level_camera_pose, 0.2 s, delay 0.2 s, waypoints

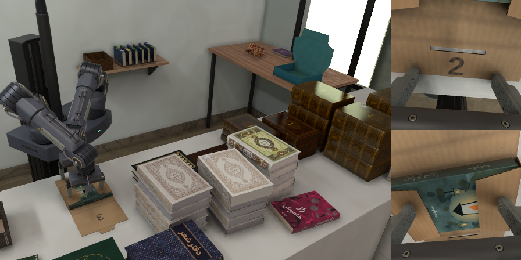R -380 919 1104, -15 94 30, -89 0 -46, 109. L -463 942 1242, -11 98 17, -84 0 -55, 95. Base. Camera 1717, 3 49 87, 100 -5 0
R405730526485594530411500454109 L384735561489598517416500445095 B500500500

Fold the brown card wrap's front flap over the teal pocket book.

R405730526485594531411501454099 L384736561489598517416500446095 B499499499
